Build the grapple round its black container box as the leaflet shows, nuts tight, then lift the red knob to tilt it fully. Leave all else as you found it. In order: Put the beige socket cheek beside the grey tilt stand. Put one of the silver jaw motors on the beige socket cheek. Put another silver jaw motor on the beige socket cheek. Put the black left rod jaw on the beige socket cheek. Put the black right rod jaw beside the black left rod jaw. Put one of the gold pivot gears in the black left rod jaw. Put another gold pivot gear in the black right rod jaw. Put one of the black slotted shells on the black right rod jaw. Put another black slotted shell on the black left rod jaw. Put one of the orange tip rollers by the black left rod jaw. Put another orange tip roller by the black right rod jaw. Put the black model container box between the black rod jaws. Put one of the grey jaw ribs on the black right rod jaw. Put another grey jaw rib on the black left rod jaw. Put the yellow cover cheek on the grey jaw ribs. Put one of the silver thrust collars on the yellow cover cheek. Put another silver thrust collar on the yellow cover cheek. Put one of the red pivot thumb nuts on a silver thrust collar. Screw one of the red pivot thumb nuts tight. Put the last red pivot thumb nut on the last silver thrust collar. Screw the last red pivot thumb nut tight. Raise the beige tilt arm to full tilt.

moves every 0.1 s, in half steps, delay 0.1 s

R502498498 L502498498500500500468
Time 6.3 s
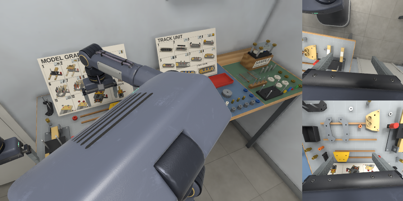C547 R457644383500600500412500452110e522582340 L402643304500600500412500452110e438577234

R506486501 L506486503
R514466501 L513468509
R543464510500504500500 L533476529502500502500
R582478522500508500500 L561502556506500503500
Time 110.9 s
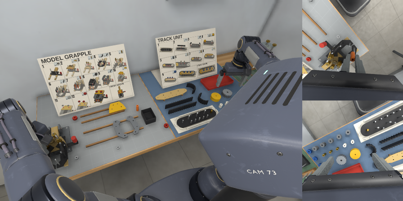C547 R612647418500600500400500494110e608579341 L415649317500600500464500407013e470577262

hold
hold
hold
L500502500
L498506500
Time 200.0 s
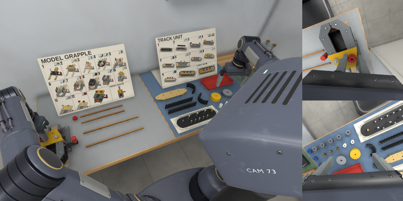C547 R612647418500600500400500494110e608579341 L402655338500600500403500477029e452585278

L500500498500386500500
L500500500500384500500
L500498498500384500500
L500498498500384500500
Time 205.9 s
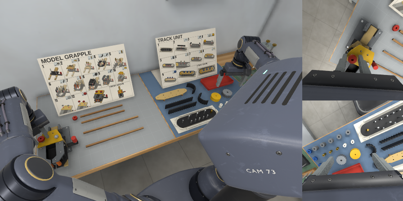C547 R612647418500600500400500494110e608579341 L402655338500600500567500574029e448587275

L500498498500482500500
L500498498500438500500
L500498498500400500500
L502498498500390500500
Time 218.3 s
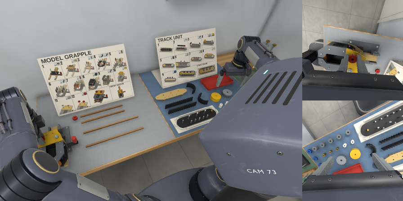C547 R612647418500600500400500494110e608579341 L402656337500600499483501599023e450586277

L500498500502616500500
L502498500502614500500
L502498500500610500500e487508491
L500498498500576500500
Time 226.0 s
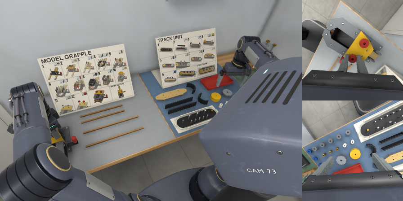C547 R612647418500600500400500494110e608579341 L414654343500600500436500577022e457582278

L502502496500614500500
L502502496500616500500
L502502496500612500500
L502502496500612500500
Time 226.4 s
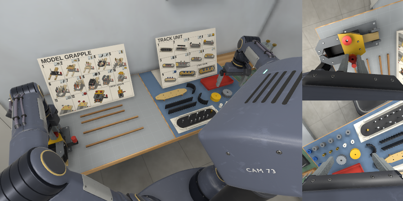C547 R612647418500600500400500494110e608579341 L414654343500600500526500596022e455583276

L502502496500608500500
L502502496500568500500
hold
hold
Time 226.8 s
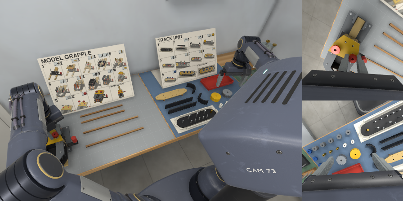C547 R612647418500600500400500494110e608579341 L414654343500600501570500571022e454584276

hold
L502502496500502500510
L502502496500502500507
hold
hold
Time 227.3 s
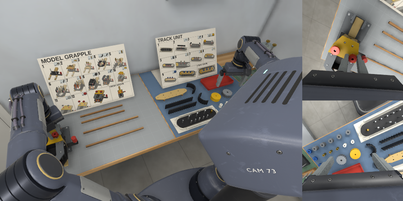C547 R612647418500600500400500494110e608579341 L415655343500600501571500571032e454584275

L500498498500474500500
L500498498500428500500
L502498498500398500500
L502498498500390498500
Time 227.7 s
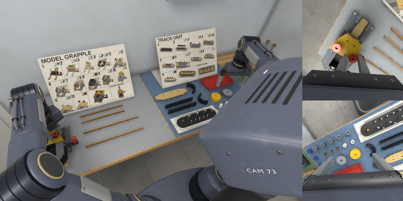C547 R612647418500600500400500494110e608579341 L415655342500600500541500591029e455583276

L500498498500388498500
L500500498500386500500
L500500498500386500500
L500498498500386500500
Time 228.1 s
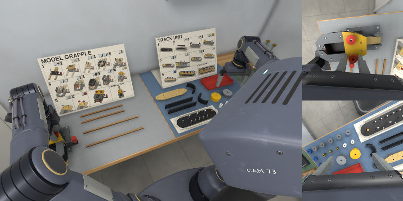C547 R612647418500600500400500494110e608579341 L415655342500600501448500586029e456582277

L500498500498386500500
L500498498500388500500
L500500498500386500500
L502498498500384500500
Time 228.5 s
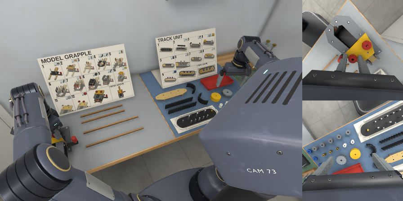C547 R612647418500600500400500494110e608579341 L414655342500600500401500516029e458582278

L502498498500386500500
L500500498500390500500
L500500498500388498500
L500498498500386498500
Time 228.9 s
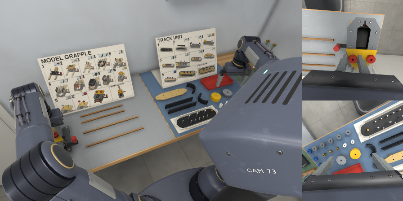C547 R612647418500600500400500494110e608579341 L415655343500600500417500444029e459581279

L500498498500388500500
L502498498500386500500
L502500498500388500500
L500500498500386500500
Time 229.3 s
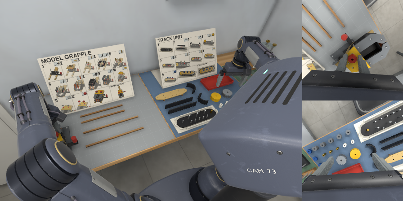C547 R612647418500600500400500494110e608579341 L415655343500600500500500400029e460581281

L500500498500386500500
L500498498500384500500
L500498498500388500500
L500498498500388500500
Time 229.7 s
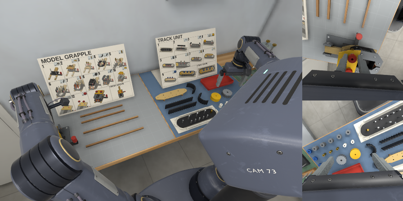C547 R612647418500600500400500494110e608579341 L415655342500600500576500435029e462580282

L502498500500386500500e502500502
L502500500500384500500
L500500498500388500500
L500498498500388500500
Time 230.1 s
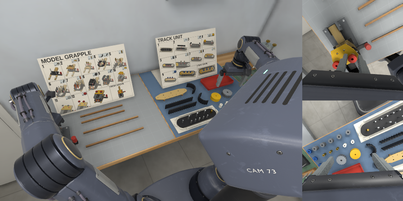C547 R612647418500600500400500494110e608579341 L415655343500600500599500517029e463580283

L500498498500414500471
L500498498500458500500
hold
hold
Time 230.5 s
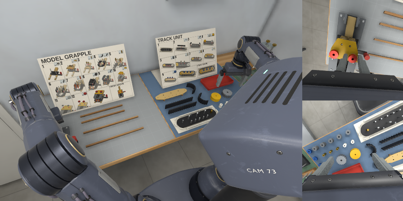C547 R612647418500600500400500494110e608579341 L415655343501600500585500553023e463580284

hold
hold
L500500498500526500500
L500500498500572500500
L500500498502602502500
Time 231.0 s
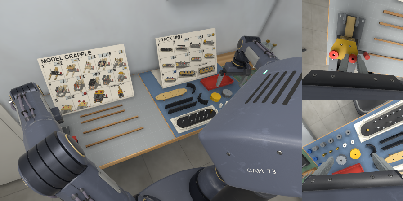C547 R612647418500600500400500494110e608579341 L415655343501600500592500539022e463580283

L500500498502614500500
L502500498500616500500
L502500498500614500500
L502500498500616500500
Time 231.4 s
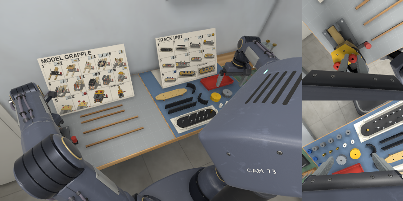C547 R612647418500600500400500494110e608579341 L414655343500600500584500446022e462580282

L502500498500616500500
L502500498500616500500
L502500496500616500500
L502500496500614500500
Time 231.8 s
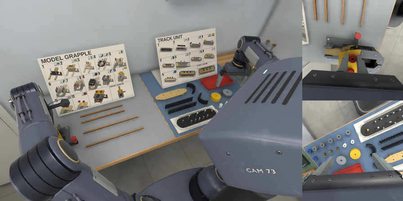C547 R612647418500600500400500494110e608579341 L414655343500600500512500401022e460581281

L502500496500614500500
L502500496500614500500
L502500496500614500500
L502500496500614500500
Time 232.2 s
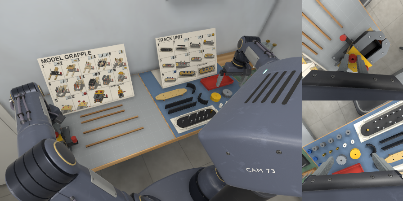C547 R612647418500600500400500494110e608579340 L414655343500600500431500427022e459581280

L502500496500614500500
L502500496500614500500
L502500496500616500500
L502500496500616500500
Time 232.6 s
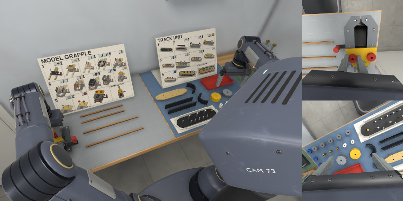C547 R612647418500600500400500494110e608579340 L414655343500600500400500495022e458582279

L502500496500614500500
L500500496500614500500
L500500496500614500500
L500500496500616500500
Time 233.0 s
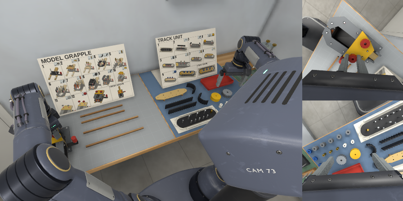C547 R612647418500600500400500494110e608579340 L415655343500600500441500581022e456582278

L500500496500614500500
L500500496500616500500
L500500496500614500500
L500500496500616500500
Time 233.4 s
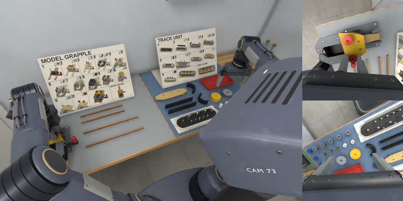C547 R612647418500600500400500494110e608579341 L415655343500600500513500599022e455583277

L500500496500614500500
L500500498500590500500e489506493
L500500498500544500500
hold
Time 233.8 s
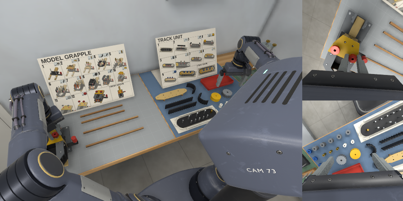C547 R612647418500600500400500494110e608579341 L415655343500600500576500565022e453584275

hold
L500500498500500500510
L500500498500500500507
hold
hold
